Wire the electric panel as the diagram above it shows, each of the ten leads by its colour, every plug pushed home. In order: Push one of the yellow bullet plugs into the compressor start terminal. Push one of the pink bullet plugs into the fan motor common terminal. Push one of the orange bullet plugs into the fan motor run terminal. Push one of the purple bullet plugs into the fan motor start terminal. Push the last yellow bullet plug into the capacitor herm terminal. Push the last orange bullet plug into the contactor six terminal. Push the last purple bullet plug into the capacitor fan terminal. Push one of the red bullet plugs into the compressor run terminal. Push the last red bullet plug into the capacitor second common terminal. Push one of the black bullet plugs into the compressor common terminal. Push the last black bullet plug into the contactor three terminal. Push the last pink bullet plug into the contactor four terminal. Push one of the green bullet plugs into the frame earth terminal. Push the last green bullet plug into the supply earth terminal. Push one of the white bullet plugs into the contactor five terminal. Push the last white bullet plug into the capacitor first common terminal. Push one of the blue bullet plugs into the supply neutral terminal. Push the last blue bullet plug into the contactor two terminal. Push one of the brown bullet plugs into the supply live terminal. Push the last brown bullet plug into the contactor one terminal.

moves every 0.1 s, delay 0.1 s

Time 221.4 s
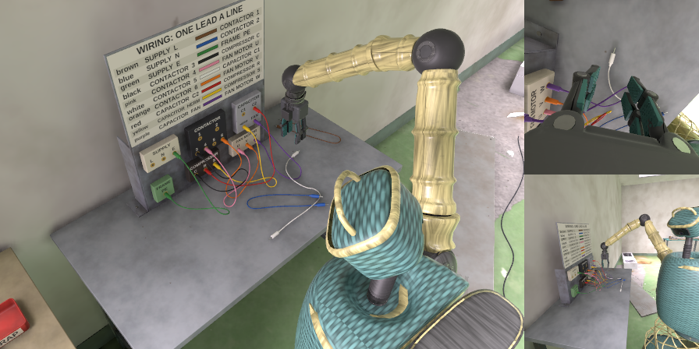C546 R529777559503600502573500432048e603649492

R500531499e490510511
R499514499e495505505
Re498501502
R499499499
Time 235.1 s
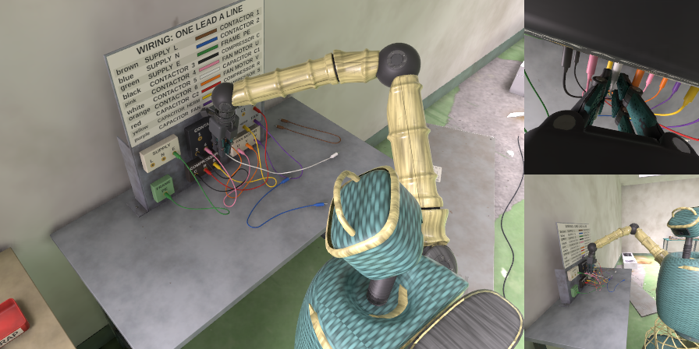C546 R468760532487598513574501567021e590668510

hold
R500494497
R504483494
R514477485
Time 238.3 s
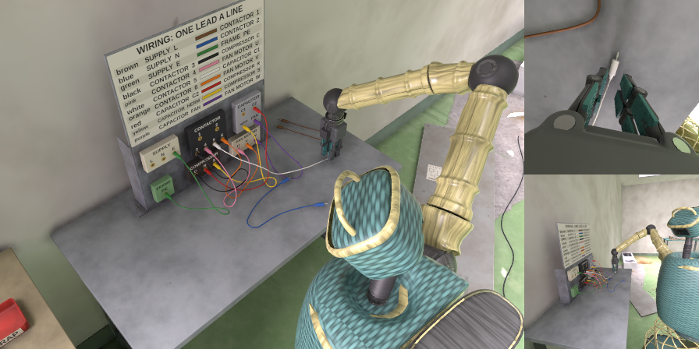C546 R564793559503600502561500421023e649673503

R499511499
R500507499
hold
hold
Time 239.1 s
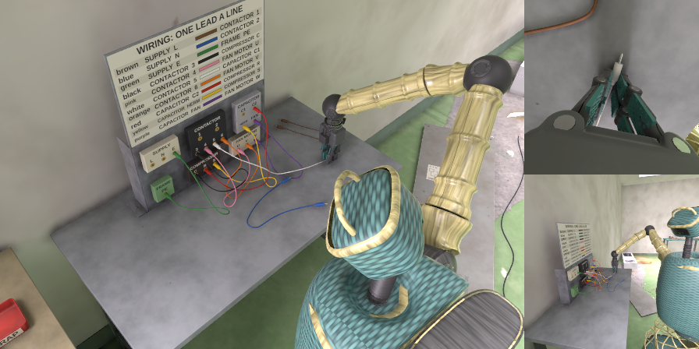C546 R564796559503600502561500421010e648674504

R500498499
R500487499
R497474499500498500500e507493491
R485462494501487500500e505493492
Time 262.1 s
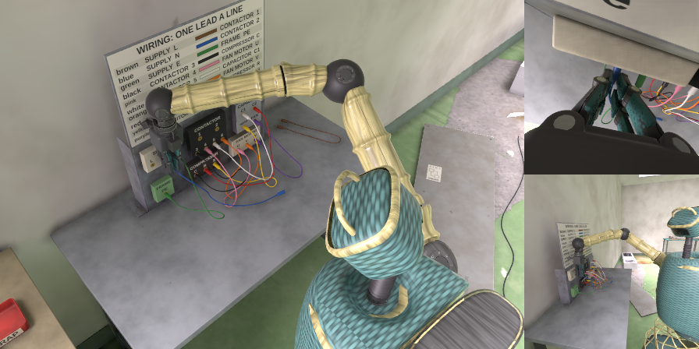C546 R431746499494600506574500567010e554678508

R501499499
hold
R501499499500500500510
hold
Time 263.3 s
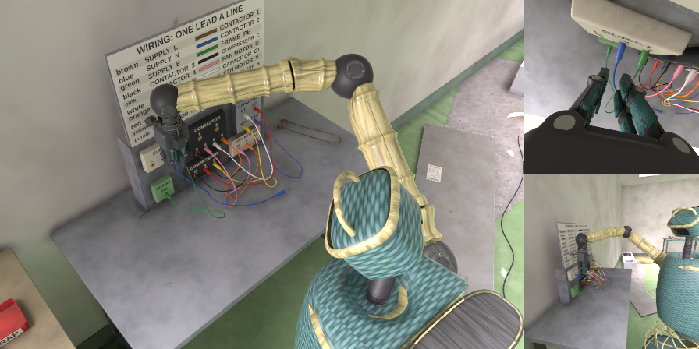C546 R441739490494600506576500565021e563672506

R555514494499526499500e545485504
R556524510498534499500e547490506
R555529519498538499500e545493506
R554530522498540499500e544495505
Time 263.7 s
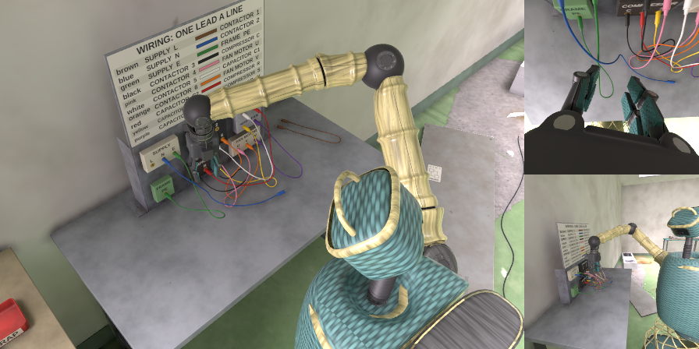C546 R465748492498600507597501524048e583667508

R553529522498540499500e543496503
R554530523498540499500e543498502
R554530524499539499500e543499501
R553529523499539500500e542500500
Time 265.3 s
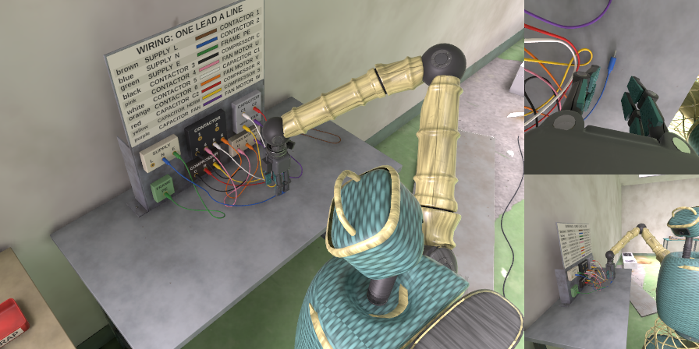C546 R513784512503600502554500416047e617669510

R498525501500502500500e489509508
R498525501500502500500e489508507
R499520501
R499514500500501500500
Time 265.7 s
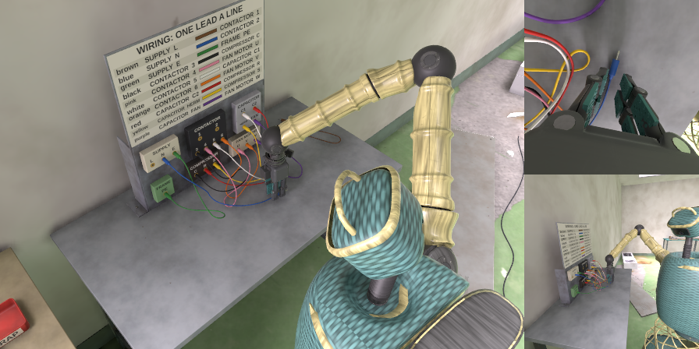C546 R512794512503600502552500414023e612672513

R499508500
R500505499
hold
R500501500
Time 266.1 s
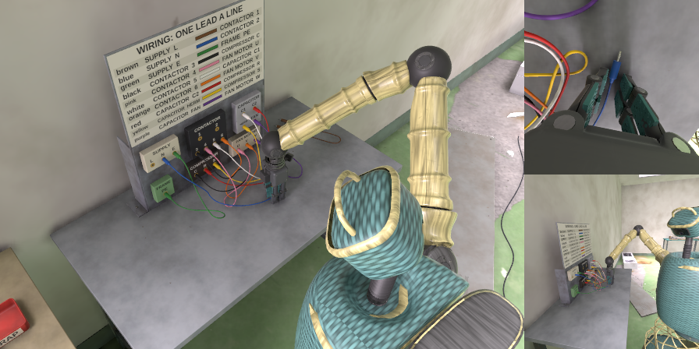C546 R512796512503600502551500414023e611672513

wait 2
R500501500500500500490
R500501500500500500490
R500501500500500500490
R500501499500500500487
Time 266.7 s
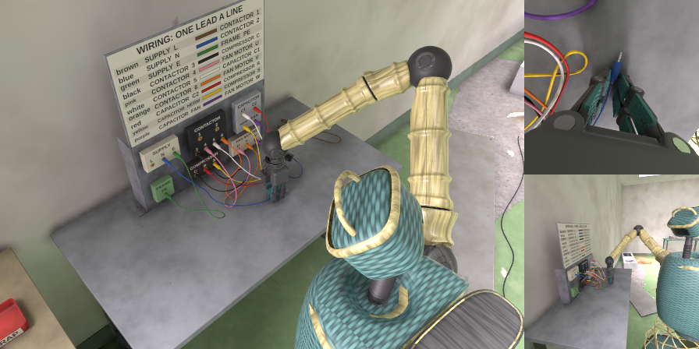C546 R512797512503600501551500414012e611673514

R501501500
hold
R500493500
R500481500e508495496
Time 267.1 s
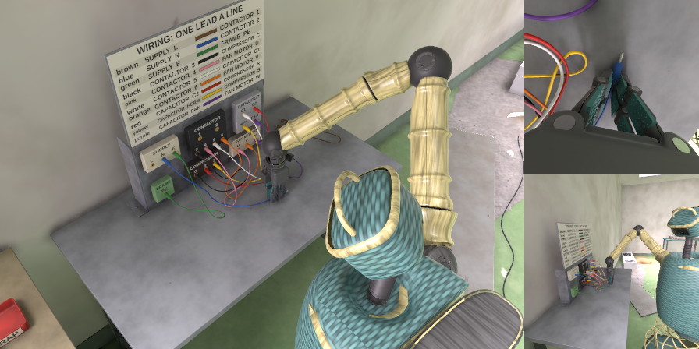C546 R512796513503600501551500414010e612672513

R498465500500497500500e514492493
R495451500500490500500e516490490
R489448501500479499500e512494493
R482455502501465499500e503502501
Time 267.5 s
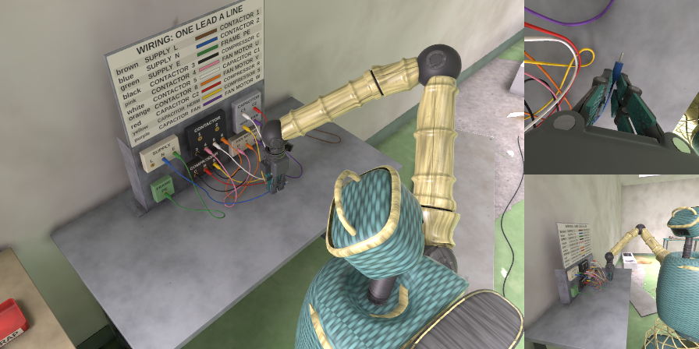C546 R511780513502600502560500420010e618669510

R477463504500456500500e497507506
R477467505500454500500e495509508
R477467504500453500500e493510508
R477466504500453500500e491509508
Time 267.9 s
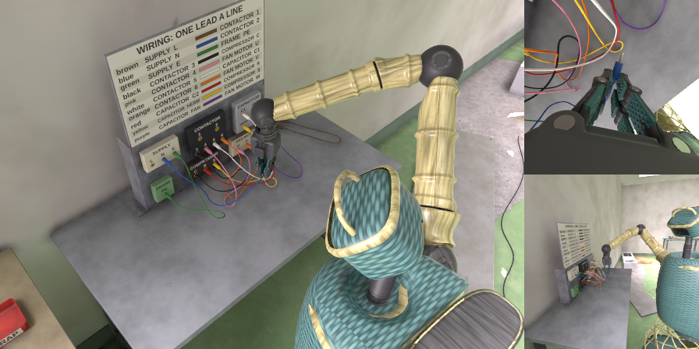C546 R500762515501600503598500480010e617672513

R476466505500453500500e489508508
R475466504501453500500e486508507
R474471507501457500500e482508507
R470479514500463500500e476509508
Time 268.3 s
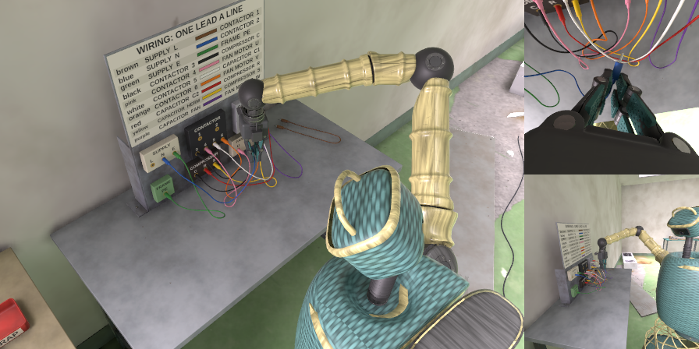C546 R490747517499600503589500546010e611676516

R470489519500473500500e475509507
R475501521500487500500e477509506
R484505515501496501500
R493503507501499501500
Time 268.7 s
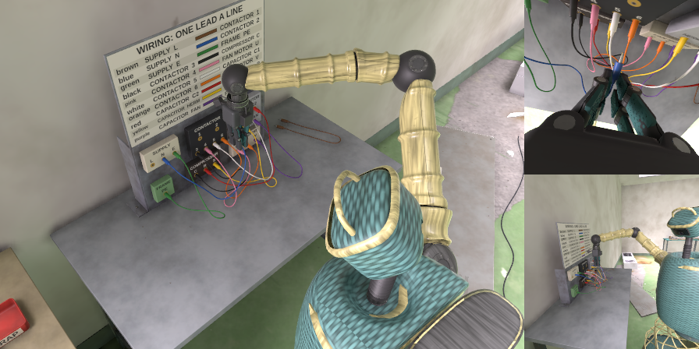C546 R480746525498600502574500567010e601679518

R498501501
hold
hold
hold
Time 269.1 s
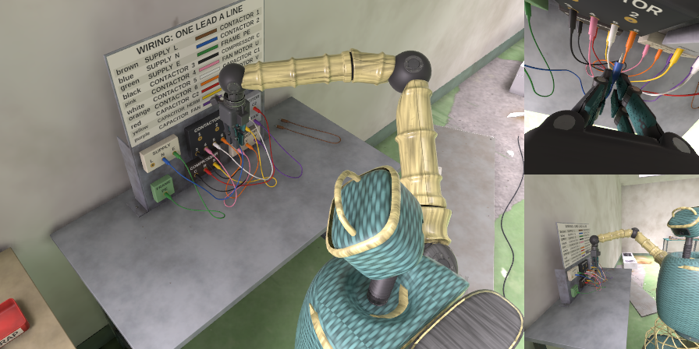C546 R479746526498600503574500567010e601679518

hold
R501499500
hold
R501500500
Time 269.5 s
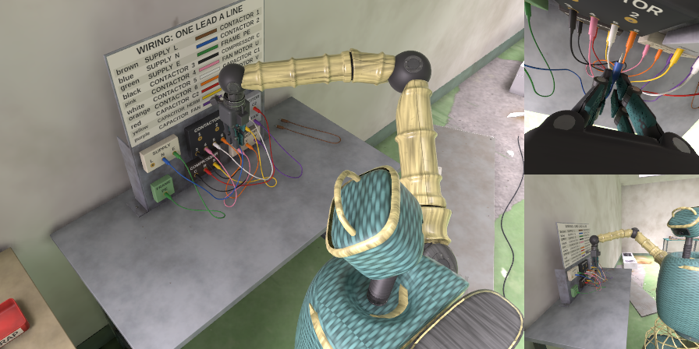C546 R479746526498600503574500567010e601679518

hold
R500500500
R499500501
R493500505501500501500
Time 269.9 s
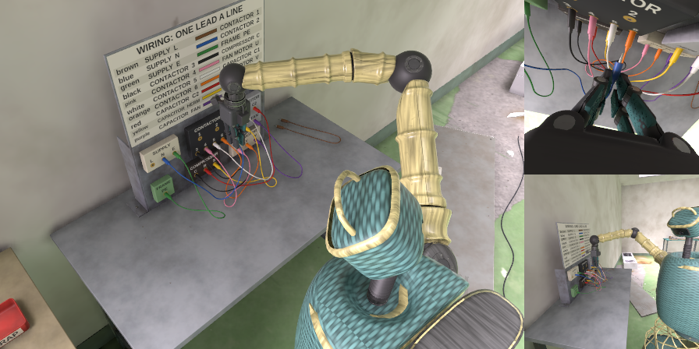C546 R480746526498600503574500567010e601679518

R486501509
R487501509501500501500
R491500508
R494499506
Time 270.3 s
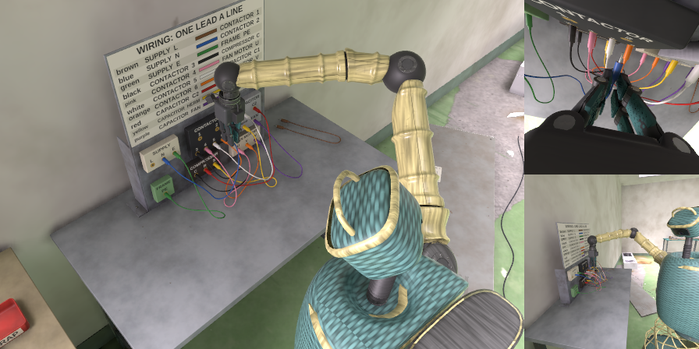C546 R475746530496600504574500567010e597679518

R493500505e494504502
R492500505
R494500505
R497499503
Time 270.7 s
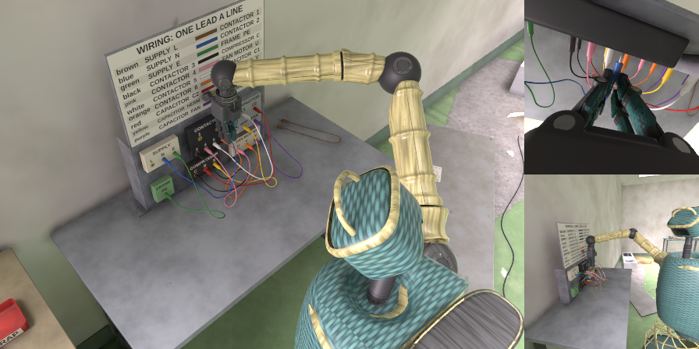C546 R472746532497600504574500567010e594680519

hold
hold
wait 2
R497499504502500501500
R494499506502500502500
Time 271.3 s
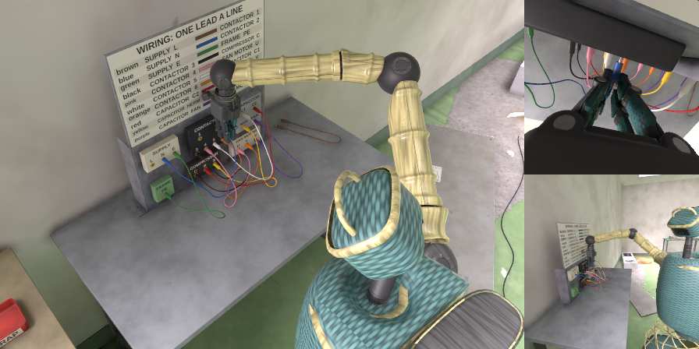C546 R472746532497600504574500567010e594680519

R493498507
R492498508
hold
R496499504
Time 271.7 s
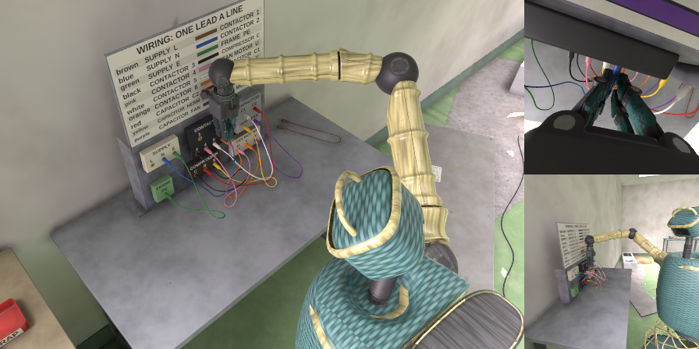C546 R470746534496600504574500567010e592680519

hold
R496499504
hold
R498499501
R500500499
R501499499
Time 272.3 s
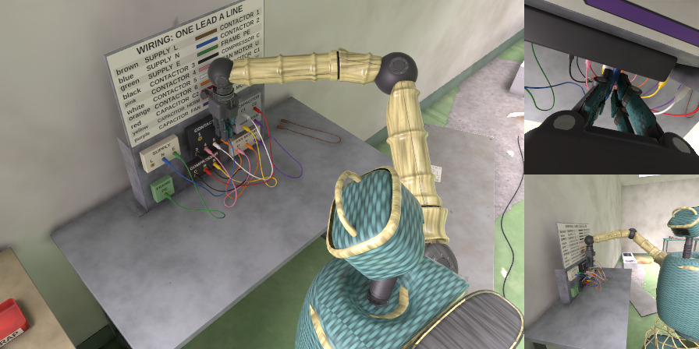C546 R470746534496600505574500567010e593680519

hold
R501499500
hold
R501499500501500500510
hold
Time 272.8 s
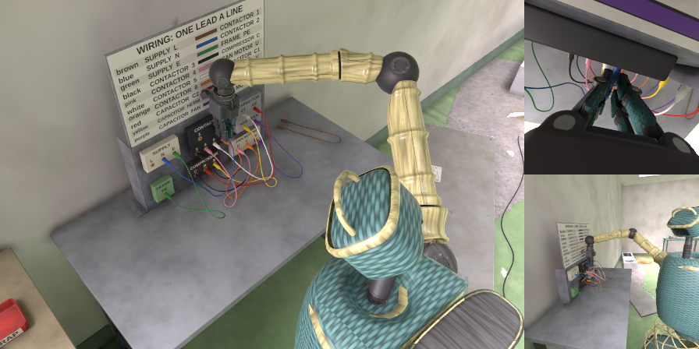C546 R470746534495600505574500567012e593680519

hold
R500500499
R500498499e501503502
R502489496
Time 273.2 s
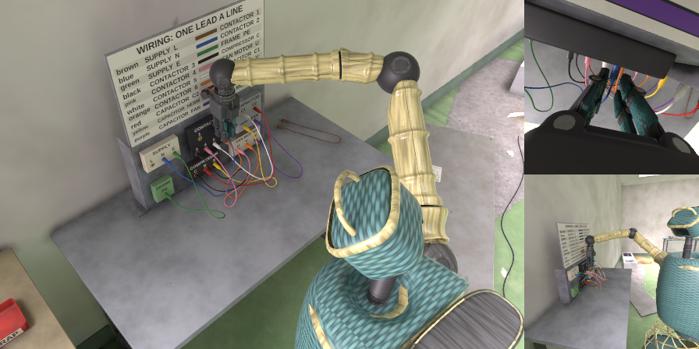C546 R471746534495600506574500567020e593680519

R507480491
R519479478
R533485470500500500527e534491495
R546495478499498500500e546500500
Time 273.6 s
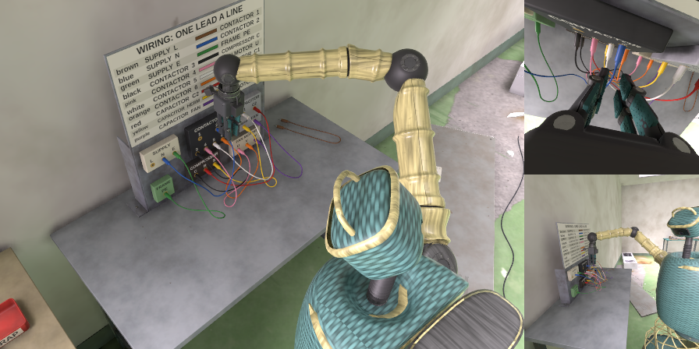C546 R478738526495600506574499567025e602676516

R554503493499496500500e554509503
R555510510499494499500e554517505
R553514523499493499500e550523506
R550518532499492498500e546526507
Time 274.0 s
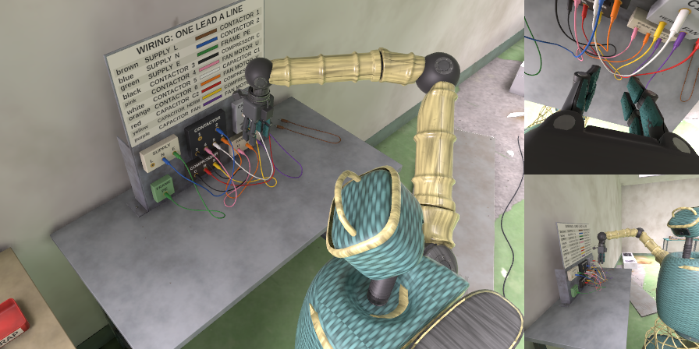C546 R504742530494600505567500574047e625682518

R548519537499492498500e542528506
R546519539499493498500e539528504
R544519541499493499500e536527502
R543519540500493499500e533525500
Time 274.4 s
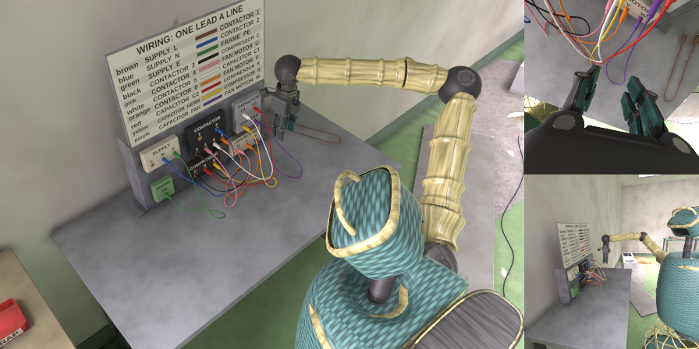C546 R522750545495600503559501580047e643694519

R540521540500493499500e529525500
R530524543500494499500e517522503
R517528547500495498500e501517507
R502530550501495498500
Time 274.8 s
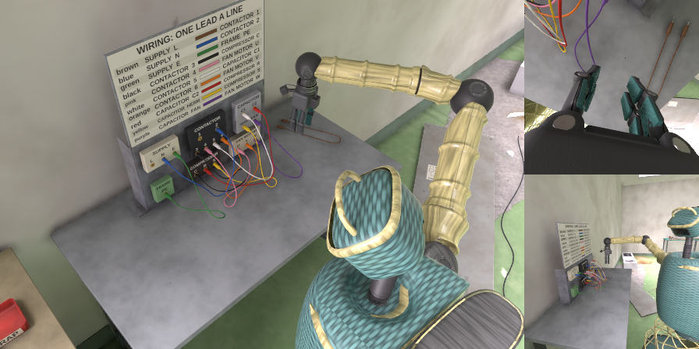C546 R535760563496600501552501586047e651704521

R491529552501496499500
R486528552501497500500e469507514
R484529552501497500500e466510515
R485529552501497500500e464512515
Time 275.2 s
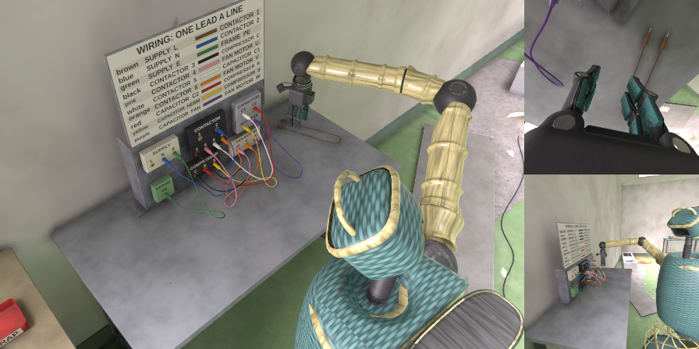C546 R531774589497600501546501589047e638708527

R485527549501497500500e463513514
R487521538
R490514526502499500500
R494506513502499500500
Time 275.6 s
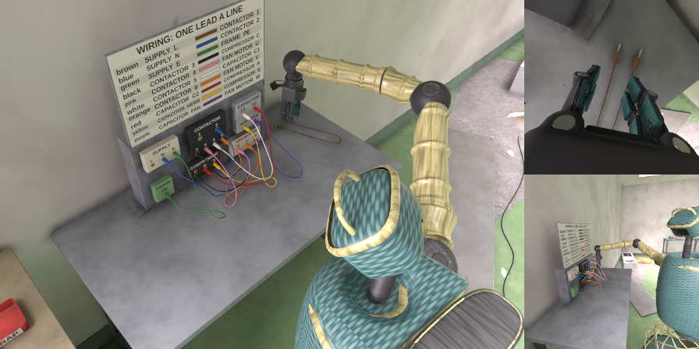C546 R527782603497600500544501590047e625712531

hold
hold
hold
hold
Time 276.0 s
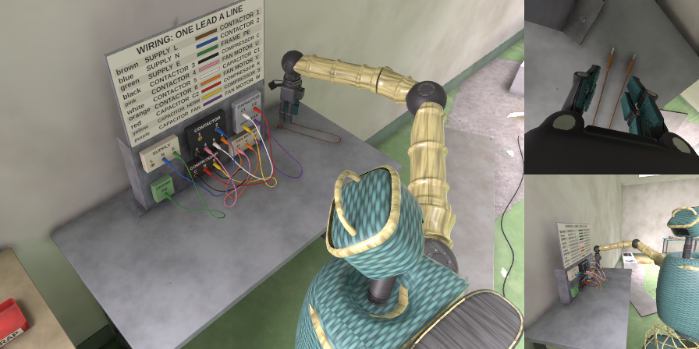C546 R526783604497600501543500590047e624712532

hold
R499508498500499500476
R499518497500498500500
R498524496500497500500
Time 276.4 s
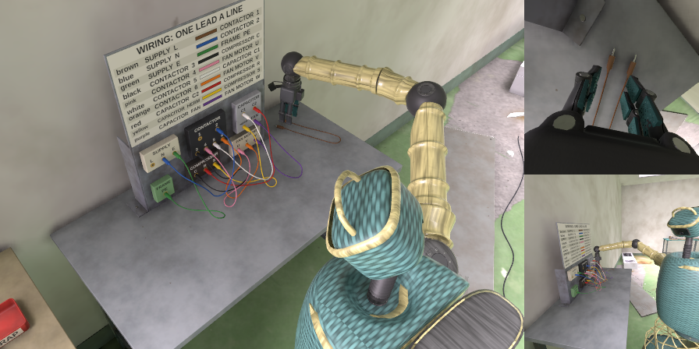C546 R526788603497600501541500591023e624713532

R497524496e500511503
R497519497500499500500
R499514499
R500508500
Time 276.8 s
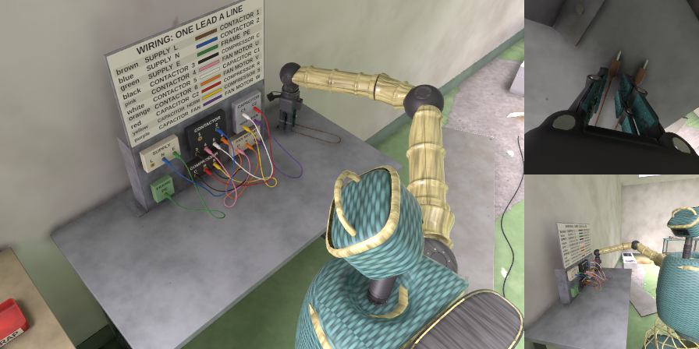C546 R525795603497600501540500592023e624717533

R500505499
R498502499
hold
hold
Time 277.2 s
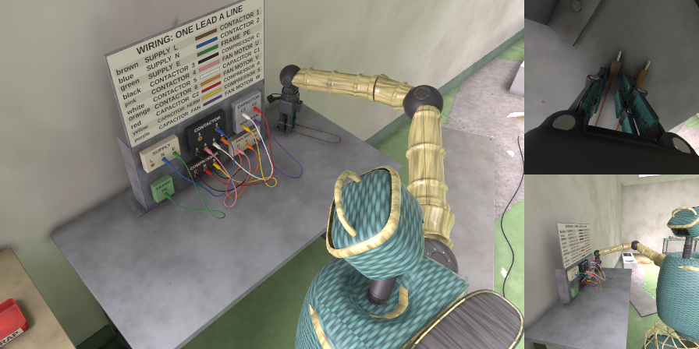C546 R525796603497600501540500592024e623717533

hold
R499501499500499501490
R499501499500499501490
R499502499500500500490
R499501499500500500487
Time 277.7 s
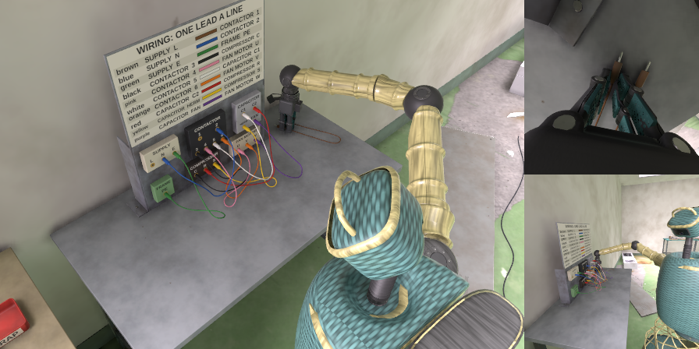C546 R525796603497600501539500592012e623717533

hold
R501501500
R501494500
R501482500
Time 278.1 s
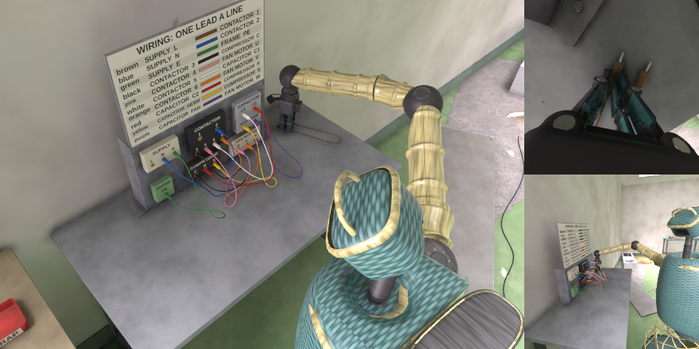C546 R525796603497600501539500592010e624717533

R503465497500501500500e506489496
R508450493e513484493
R513441490500502500500e517480491
R516438488e518478489
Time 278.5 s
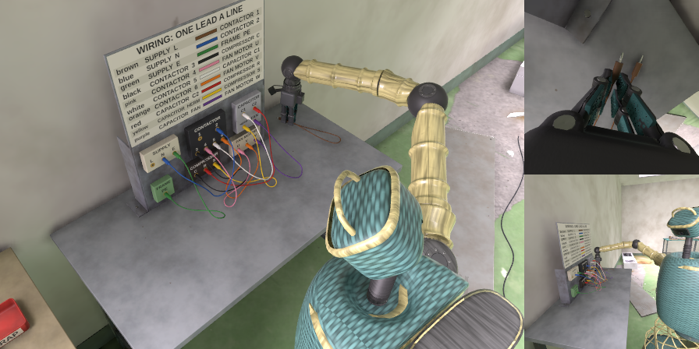C546 R528780601497600502540500592010e629710530

R517437486500502499500e518478488
R519437486500503499500e517479488
R520437486499503499500e515480488
R521437487499502499500e514480487
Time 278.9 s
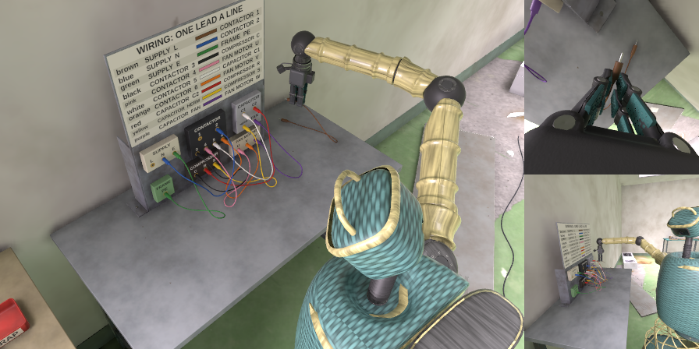C546 R536753595497600502544499590010e637701524

R520437487499502499500e512480487
R520436486499502500500e510479487
R520436486500503500500e508480488
R519437486500503499500e505480488
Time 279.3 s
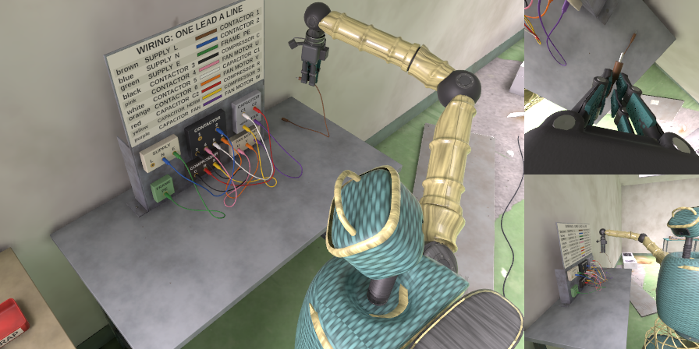C546 R544726590496600502547500588010e643693519

R519437487e502479488
R519437487499502499500e499478488
R519437486500503499500e499478487
R519437486500503499500e497472483
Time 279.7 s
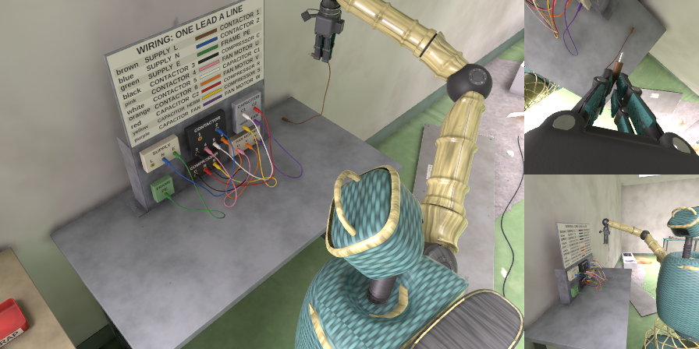C546 R553699584497600502550500587010e644684513

R518437486e494459474
R517436484500502499500e491457471
R513437478500503499500e491465475
R506441472500503500500e490463471
